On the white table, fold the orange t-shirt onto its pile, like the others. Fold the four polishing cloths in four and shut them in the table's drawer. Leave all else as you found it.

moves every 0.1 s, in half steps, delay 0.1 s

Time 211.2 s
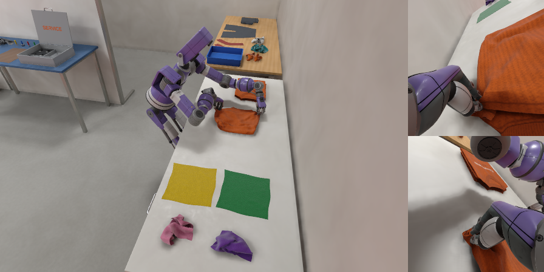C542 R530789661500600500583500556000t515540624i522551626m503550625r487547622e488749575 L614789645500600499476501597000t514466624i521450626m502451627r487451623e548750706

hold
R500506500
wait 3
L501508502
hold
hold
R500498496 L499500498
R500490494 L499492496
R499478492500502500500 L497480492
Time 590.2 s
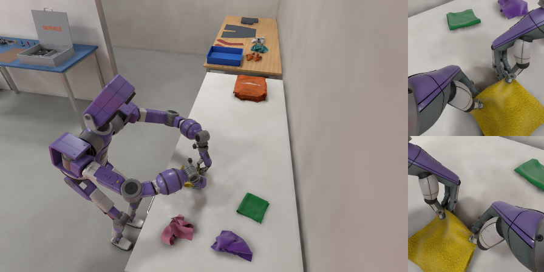C542 R489786465459584536591541508000t519541623i523556626m505554625r487548622e418734413 L494786488449585487420460544000t516462626i522447626m504450627r487453622e447740560

hold
hold
R500500500
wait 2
Rt501532483m500489495 Lt504460479i497524489
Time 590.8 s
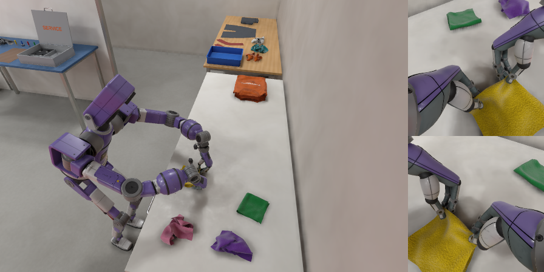C542 R489787465460584536591541507000t519541623i523556626m505554625r487548622e418734413 L494787487449585487420460544000t516462626i522447626m504450627r487453622e447741559

Rt499521490i497485493m499495497r500505501 Lt502471486i498515493m501507494r500494501
Rt497501498i498501498m499507499r500515501 Lt500494496i499497499m500492498r499486501
Rt496486501i499513500m499513500r500518500 Lt499512499i499488500m500483499r500483500
Rt497482501i500514499m500515500 Lt499515499i499487498m500486499r500482500
Rt497480502i500514500m500511501r500509499 Lt499518501i499485499m500486500r501489499
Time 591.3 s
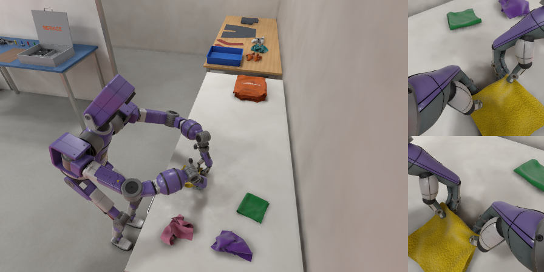C542 R489787464460584536591541507019t515531624i521565626m504565625r487565622e418734413 L494787488449585487420460544017t515469624i521437626m504436626r487436622e447741559

Rt499491501i500505500m500505501r500505500 Lt500508500i500492499m500494499
Rt500498500m500501500 Lt500502500i500497500m500497500
Rt501502500i500498500m500499500 Lt500499500r500499500
Rr500502500
Ri500499500r500503500 Lm500501500
hold
